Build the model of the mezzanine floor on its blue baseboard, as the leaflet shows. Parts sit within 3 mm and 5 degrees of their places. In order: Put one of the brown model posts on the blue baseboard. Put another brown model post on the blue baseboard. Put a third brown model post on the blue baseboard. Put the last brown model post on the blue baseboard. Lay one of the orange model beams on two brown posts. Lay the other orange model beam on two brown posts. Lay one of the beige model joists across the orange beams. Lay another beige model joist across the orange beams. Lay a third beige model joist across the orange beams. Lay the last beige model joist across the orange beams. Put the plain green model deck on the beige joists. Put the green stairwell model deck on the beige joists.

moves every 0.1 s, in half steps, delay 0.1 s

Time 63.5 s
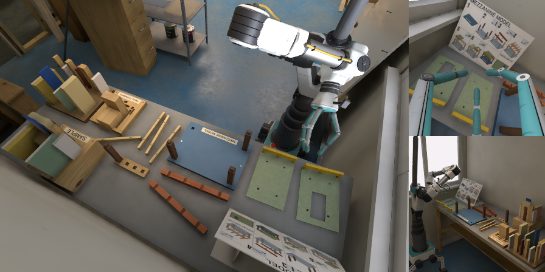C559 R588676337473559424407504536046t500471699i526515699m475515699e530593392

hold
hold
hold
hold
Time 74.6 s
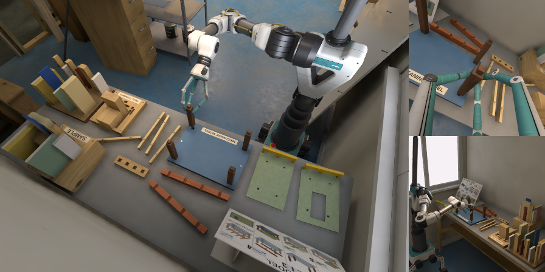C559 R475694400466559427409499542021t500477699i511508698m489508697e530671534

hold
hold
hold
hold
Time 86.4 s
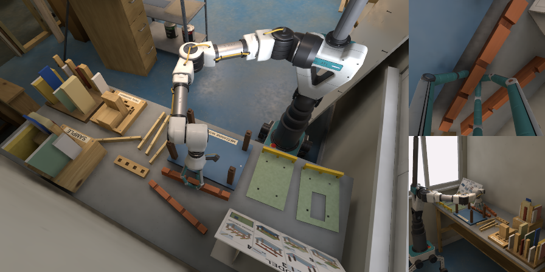C559 R479730324488595471462469413012t500475698i504505699m497505699e483649434

hold
hold
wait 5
R502476501
R502450501502500501500
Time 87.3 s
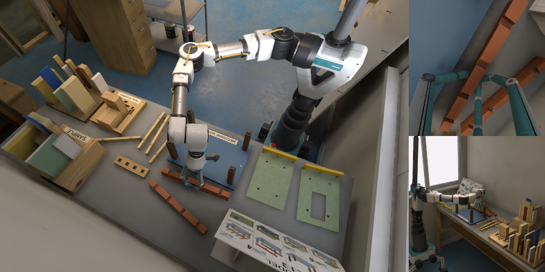C559 R479729324488595471462468413012t500475698i504505699m498505699e483649434

R504412502505500498500
R505384502510502498500
R506362505513504495500e511440476
R509350509516506494500e514436469
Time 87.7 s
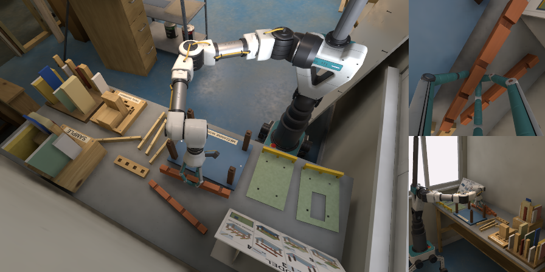C559 R479719324488596473462470413012t500475698i504505699m498505699e483646433

R513346519517506492500e515434472
R518348532519506493500e515436481
R525360551517506492500
R529378566516506494500
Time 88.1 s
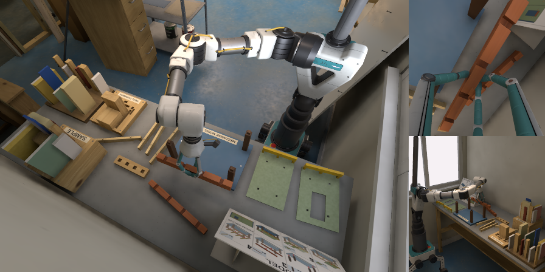C559 R481696327491598482458480412012t500475698i504505699m498505699e485635429

R534414570513504495500
R530452564511504496500
R521494545508502497500
R513520526
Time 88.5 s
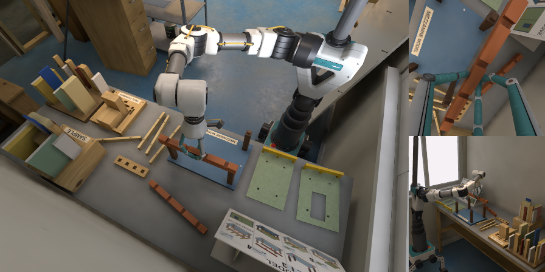C559 R486681339494599489455488412012t500475698i504505699m498505699e486629434

R507524510
hold
hold
hold
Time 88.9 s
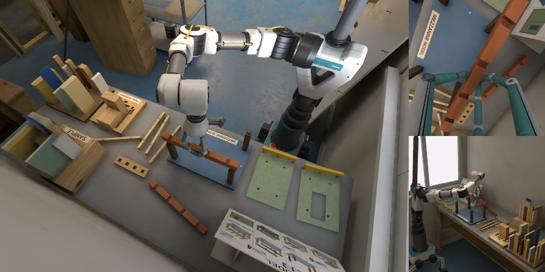C559 R487684341495599491455490412012t500475698i504505699m498505699e485630434

hold
R504498502
R504502502
R504506502
R502508501
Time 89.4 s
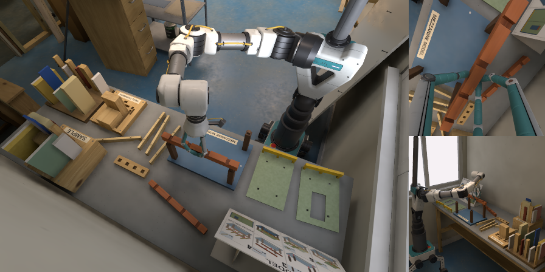C559 R487685341495599491454490412012t500475698i504505699m498505699e485630434

R502510501
R504508500
R504508500
R504508500
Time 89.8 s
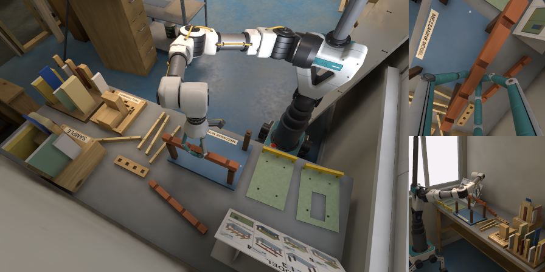C559 R487687341495599491454490412012t500475698i504505699m498505699e485631435

R504508502
R504508502
R504508502
R502508501
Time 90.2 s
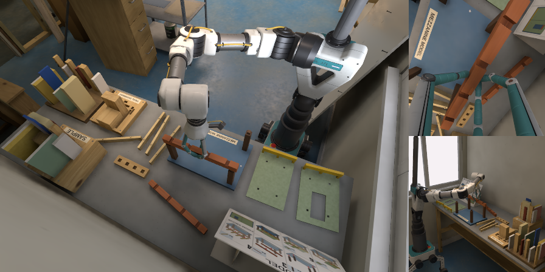C559 R487689341495599491454490412012t500475698i504505699m498505699e485632435

R502508501
R502508501
R504506502
hold
